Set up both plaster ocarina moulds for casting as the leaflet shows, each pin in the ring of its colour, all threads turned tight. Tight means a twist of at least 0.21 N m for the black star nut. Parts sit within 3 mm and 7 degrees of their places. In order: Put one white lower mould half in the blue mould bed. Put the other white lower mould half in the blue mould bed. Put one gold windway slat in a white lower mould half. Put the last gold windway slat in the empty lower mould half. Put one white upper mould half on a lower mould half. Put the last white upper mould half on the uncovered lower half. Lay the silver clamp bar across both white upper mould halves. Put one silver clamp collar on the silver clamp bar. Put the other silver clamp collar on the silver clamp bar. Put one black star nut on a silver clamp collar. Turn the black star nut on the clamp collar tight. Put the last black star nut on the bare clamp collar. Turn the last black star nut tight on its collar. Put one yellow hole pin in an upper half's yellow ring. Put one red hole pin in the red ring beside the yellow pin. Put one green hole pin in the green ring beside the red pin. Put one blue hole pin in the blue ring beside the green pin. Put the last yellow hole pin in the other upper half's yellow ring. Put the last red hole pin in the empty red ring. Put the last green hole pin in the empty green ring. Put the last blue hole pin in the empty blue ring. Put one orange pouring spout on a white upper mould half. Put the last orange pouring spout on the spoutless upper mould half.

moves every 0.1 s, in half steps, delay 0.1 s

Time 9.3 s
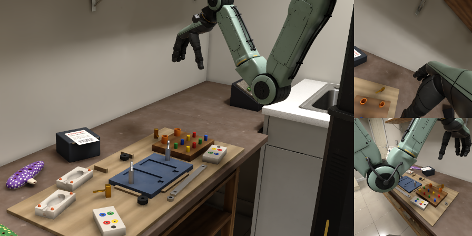C519 R515588659500600500436500577115t519487648i527625649m505626650r484626645e579592595

hold
B496500500
B487500500
B475500500
B463500500
B454500500
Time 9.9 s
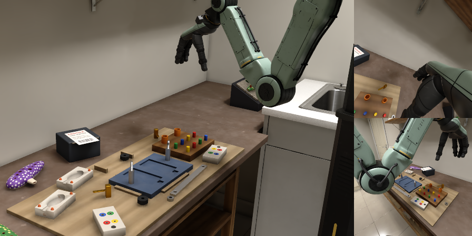C519 R520589653500600500436500577115t519487648i527625649m505626650r484626645e583592591

B449500500
B447500500
B448500500
B453500500
B461500500
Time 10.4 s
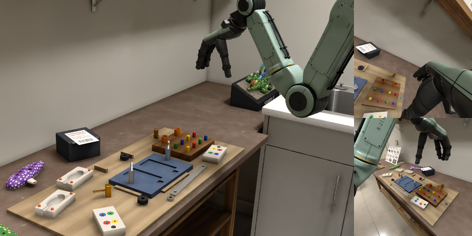C519 R538588631500600500436500577115t519487648i527625649m505626650r484626645e601592570

B472500500
B484500500
hold
hold
hold
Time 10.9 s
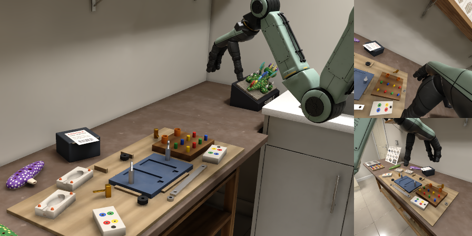C519 R545588623500600500436500577115t519487648i527625649m505626650r484626645e609592559

hold
hold
hold
hold
hold
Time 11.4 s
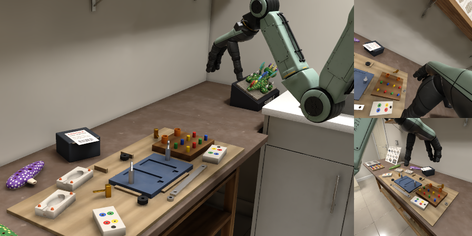C519 R545588623500600500436500577115t519487648i527625649m505626650r484626645e609592560

hold
Ri501500500r500492501
Ri502500500m501500500r500462497
Ri503500500m502500500r502428468
Rm503500500r502436444
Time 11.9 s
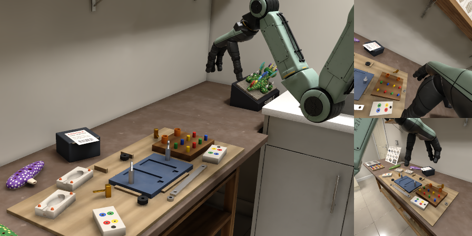C519 R545588623500600500436500577115t519487648i529625649m506626650r483600645e609592560

Rr504465441
Rr502493465
hold
Rr500500496
R493492495t500503501i500494501m500497500
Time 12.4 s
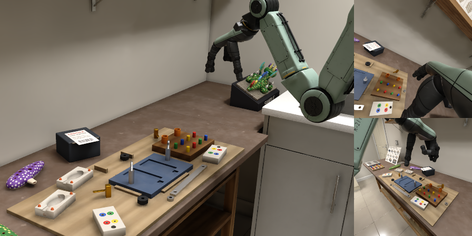C519 R545588623500600500436500577115t519487647i530625649m508626650r487549581e609592560

R480476486500498500500t500506501i500491501m500493500
R460464470500494500500t500509501i500489500m500490500
R438468451500492500500t500510500i500490500m500490500
R421476439500490500500t500511500i500490500m500490500
R416486435500488500500t500510500i500496500m500495500
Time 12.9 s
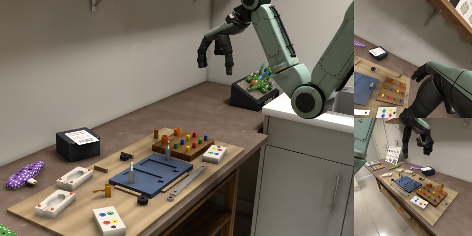C519 R534581615500600501432500574095t520498649i530611650m508614650r487549580e602590561

R414490435500488500500t500505500i500497500m500495500
R416494435498488500500t500501500i501500500m500499500
R416498435498490500500t500507500i500496500m500496500r500500499
R414500435500490502500t500501500i500499500m500499500r500499500
R414502435500488502500t500502500i500499500m500498500r500499500
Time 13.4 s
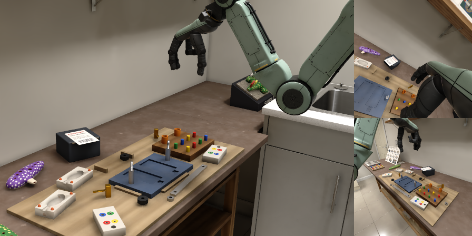C519 R511579596501600500425501566080t520508649i531605650m508608650r487549579e589586557

R416504435498488502500t500498500i500501500m500498500r500500501
R416506435498488502500
R416506435500488502500m500499500
R416508435500488502500
R416510435500490502500
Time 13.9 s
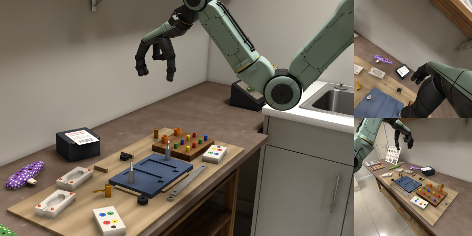C519 R487581578501600501418501557080t520507649i531606650m508606650r487548580e577581550

R416512437498490502500
R416512437498488502500
R416514437500488502500
R416514437500490504500
R416516437498490504500
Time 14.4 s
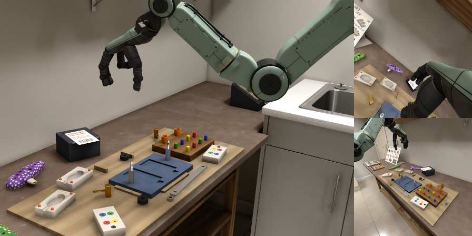C519 R463584560502600500412501548080t520507649i531606650m508606650r487548580e565573543

R418520437498488502500
R419522439500490502500
R421524441500490504500
R427528444498490504500
R436530453498492504500
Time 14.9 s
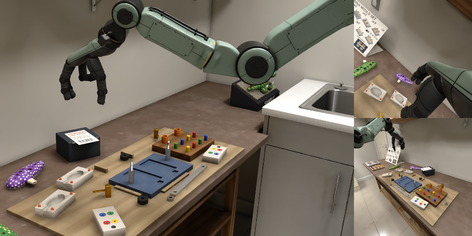C519 R441591542502600500408501539080t520507649i531606650m508606650r487548580e553560536

R445528462500492504500
R454530469500494502500
R467536478498496502500
R481532488
hold
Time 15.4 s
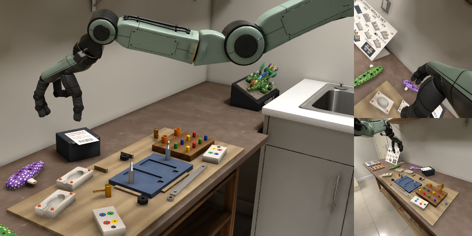C519 R428600532502600500406502533080t520507649i531606650m508606650r487548580e543547531

R498502502
hold
hold
R500500502
hold
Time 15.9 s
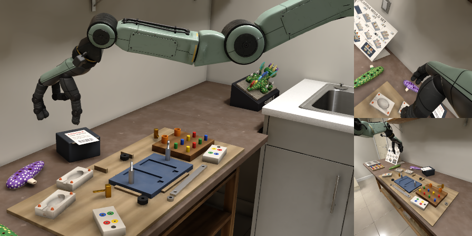C519 R428600532500600500406500533080t520507649i531606650m508606650r487548580e543546531

R502506502
R502514502e502516500
R500526500e500530500
R500536500e500538500
R500542500e500540500
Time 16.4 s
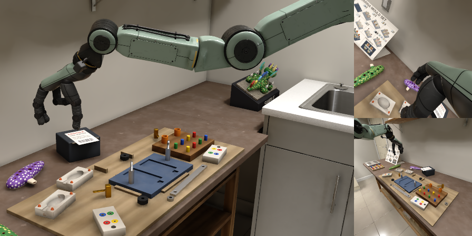C519 R428605532500600500406500534080t520507649i531606650m508606650r487548580e543550531

R500550500e500540500
R500550500e500542500
R500544500e500544500
R500540500e500544500
R500540500e500544500
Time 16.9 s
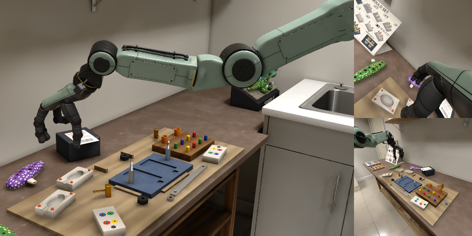C519 R428618532500600500406500534080t520507649i531606650m508606650r487548580e543561531

R500544500e502544500
R500544500e502544500
R500544502e502544500
R500540502e500544500
R500542500e502544500
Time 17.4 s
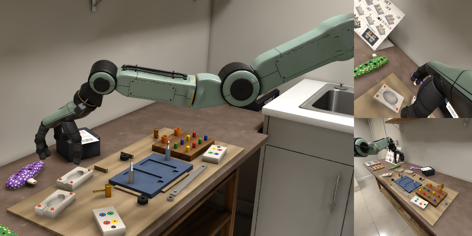C519 R428631532500600500406500534080t520507649i531606650m508606650r487548580e543574531

R500544500e502544500
R502544500e502544500
R502538500e502542500
R500538500e500540500
R500542500e500542500
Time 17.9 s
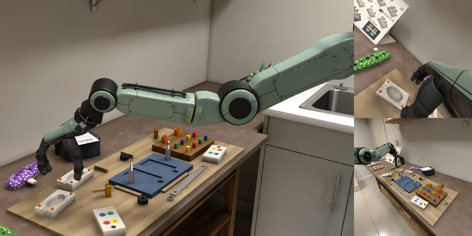C519 R428642532500600500406500534080t520507649i531606650m508606650r487548580e544586531

R500540500e500544500
R500530500e500544500
R500518500e500530500
R500508500
hold
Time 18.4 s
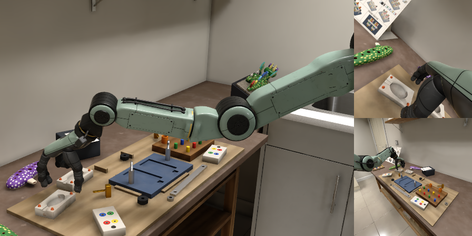C519 R428650532500600500406500534080t520507649i531606650m508606650r487548580e543597531

hold
hold
R500506500
R500510500
hold
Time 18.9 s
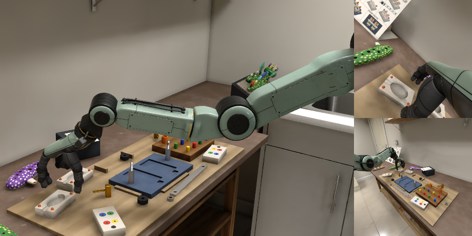C519 R428651532501600500406501534080t520507649i531606650m508606650r487548580e543597531

hold
hold
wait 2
R500514500t500503500i500497500m500497500
R498528498t500505500i500496500m500495500
R498532498i500496500m500495500
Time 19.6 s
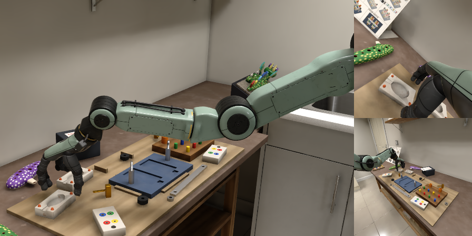C519 R428654532501600500406501534077t520508649i530604650m508604650r487548580e543596531

R500528500500500502500t500504500i500496500m500495500
R500518500t500504500i500495500m500495500
Rt500504500i500495500m500495500
R500498500t500504500i500495500m500495500
Rt500504500i500495500m500495500
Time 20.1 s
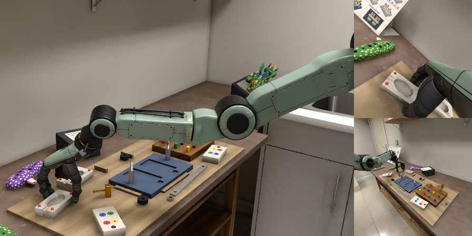C519 R427659532500600500406500534063t520514649i530597650m508596650r487548580e543596531

Rt500504500i500495500m500495500
Rt500504500i500495500m500495500
Rt500499500i500495500m500499500
Rt500504499i500498499m500498499r500500499
Rt500516498i500494499m500493498r500500497
Rt501527495i499489498m500488497r500500496
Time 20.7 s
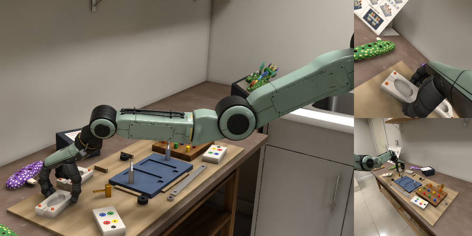C519 R427659532500600500406500534055t520517649i531591650m508591650r487548580e543596531

Rt502529495i499487498m500487497
Rt502529494i499485497m500485496r500500496
hold
Rm499485496r500500497
R500498500i498486498r500501497
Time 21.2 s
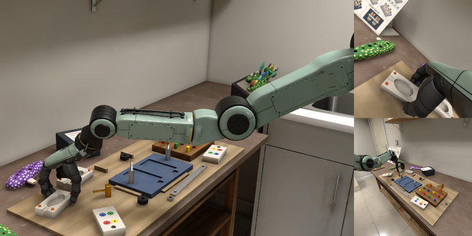C519 R427659532500600500406500534052t519519648i531590650m509591650r487548574e543596531

R500494500
R502484502500498500500t503529494r500501497
R509462507500494500500
R516440516500490500500r500501497
R525436527500484500500
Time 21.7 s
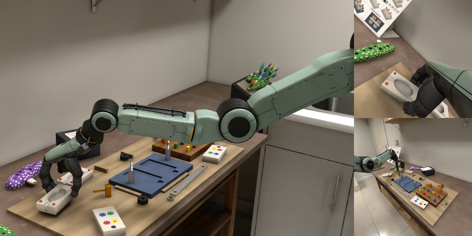C519 R428653533500600500405500531052t520519649i530591650m508590650r487550570e544598531

R537442538500476500500
R546450547500470498500r500501499
R557454560498462498500
R566460569498456498500
R573468576500452498500
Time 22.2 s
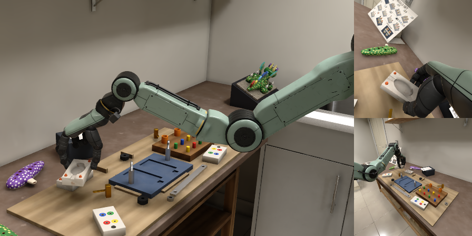C519 R441639545499600500400499503052t520519649i530591650m508590650r487551568e552609541

R573476578500452498500
R575484578498450496500
R575490578498450496500
R576498580498450498500
R578504580498450498500
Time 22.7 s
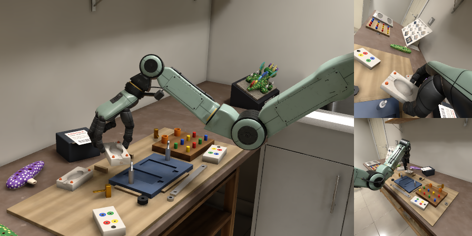C519 R461634566499600501410499457052t520519649i530591650m508590650r487551567e559614558

R575512578500450498500
R573522576500450496500
R571538572500454496500
R564552567500458498500
R548564547498468498500
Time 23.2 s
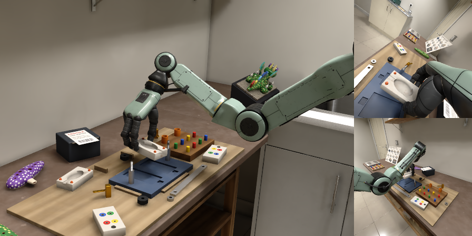C519 R481641587499600501438500422052t520519649i530591650m508590650r487551567e565614573

R527566527498482498500
R512548513500492498500
R504522504
hold
R500500500
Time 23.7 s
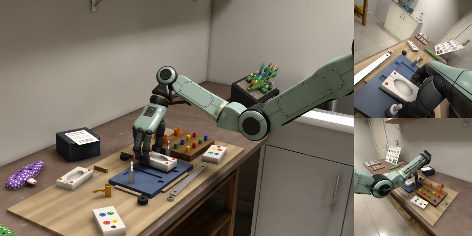C519 R486653592499600500448499414052t520519649i530591650m508590650r487551567e568615577

hold
hold
Rt501529494
hold
hold
R500502500499500494500
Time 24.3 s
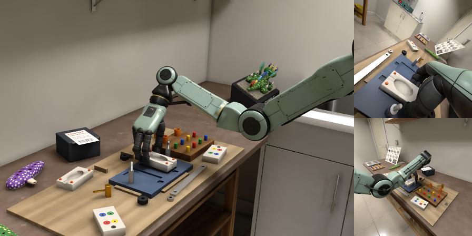C519 R486653593499600500448500414052t520519649i530590650m508590650r487551567e568615577

R498508500499498492500
R498510502501498494500
R500510500
R500508500
R500506500
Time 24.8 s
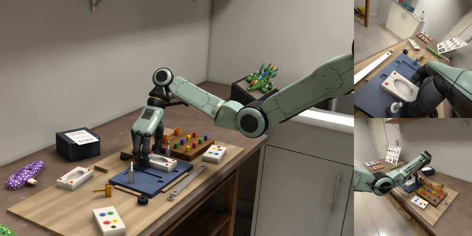C519 R486655593504600500449502414052t520519649i530590650m508590650r487551567e566613577

R500506500
hold
hold
hold
R502494502
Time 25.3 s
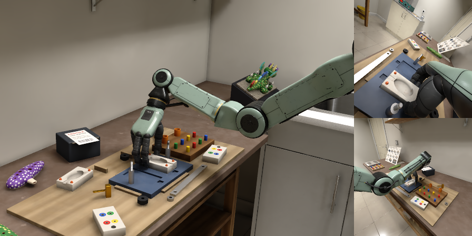C519 R486656593504600500449502414052t520519649i530591650m508590650r487551567e566613577

R502484502
R500480502
R500482500
R500490500
hold
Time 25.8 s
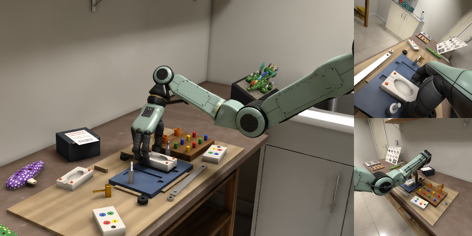C519 R486653593504600500449502414052t520519649i530591650m508590650r487551567e566612577

R500498500
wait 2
R502502498498502500500
R502508498
R500512500
R500512500
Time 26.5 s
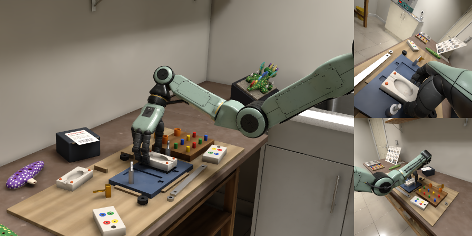C519 R486654593504600499448501414052t520519649i530591650m508590650r487551567e567613577

R500508500
R500506500
hold
hold
hold
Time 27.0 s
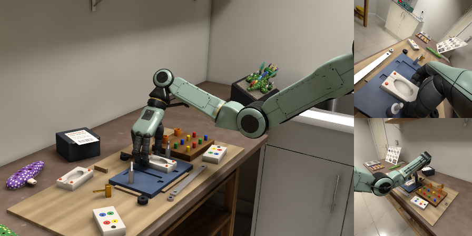C519 R486656593504600499448501414052t520519649i530591650m508591650r487551567e567613577

hold
Rt501515498i500492499m500493499
Rt501500500i500499500m500499500
Rt500499500i500501500m500501500
R502500500
Rt499500500i500501500m500501500
Rt500499500i500501500
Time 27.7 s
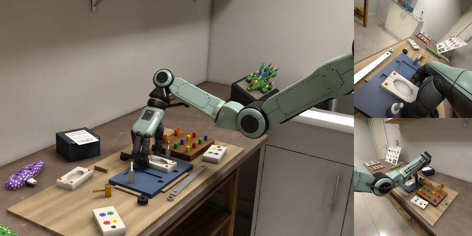C519 R486656593504600499448501414056t520517649i530592650m508592650r487551567e567613577

Rt500496500i500505500m500505500r500500501
Rt500493500i500509500m500509500r500498506
Rt500491500i500510500m500511500r500499506
Rt500492500i500508500m500509500r500499506
Rt500496500r500499506
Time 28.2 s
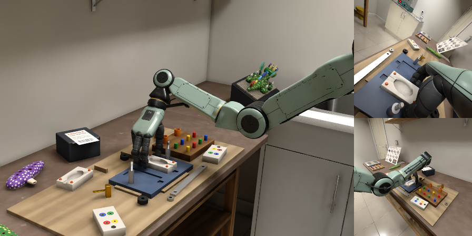C519 R486656593504600499448501414071t519511649i531601650m508601650r487550572e567613577

Rm500502500r500499506
R500488500r500499504
R500468500
R487454493500508502500
R467454480500524502500
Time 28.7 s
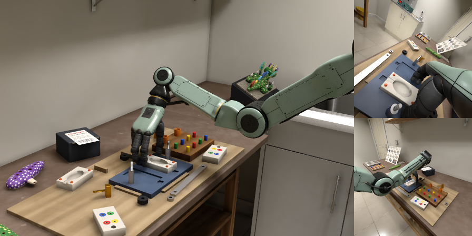C519 R486653593504600499448501414080t519507649i531605650m508606650r487549579e567613577

R444464464500540500500
R424476452500552500500
R411486444500560502500
R409492442502562502500
R411496442502562504500
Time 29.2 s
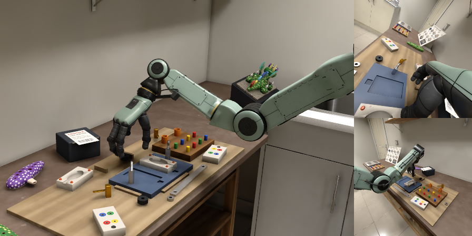C519 R469644582503600498419501442080t519507649i531605650m508606650r487548579e563613570

R409500444502564504500
R409506444502564504500
R411508444502560504500
R417512447504556504500
R428516454504550504500
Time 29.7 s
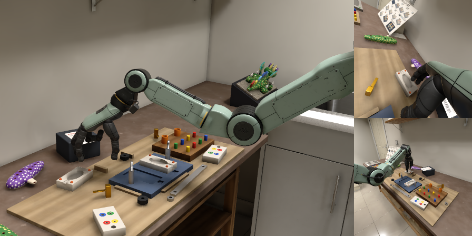C519 R444644566502600498400502497080t519507649i531605650m508606650r487548579e554610554

R437518459504544504500
R448522468504536504500
R461528476502528502500
R478524486502516502500
R491510495502506502500
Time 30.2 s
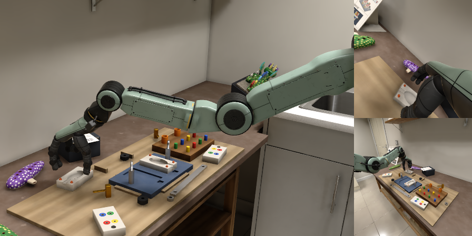C519 R428650556501600499407501536080t519507649i531605650m508606650r487548579e543597543

hold
hold
hold
hold
R500516500500502500500t500502500m500498500
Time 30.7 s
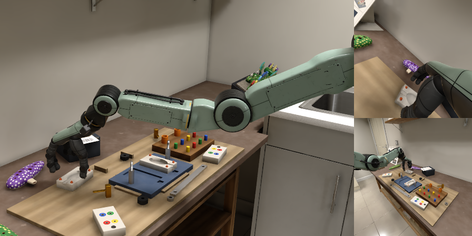C519 R427651556500600500408500538080t519507649i531605650m508606650r487548579e543595542

R498530502500504500500t500505500i500497500m500495500
R498534500
R500530500t500504500i500497500m500495500
R502520500t500504500i500496500m500495500
Rt500504500m500495500
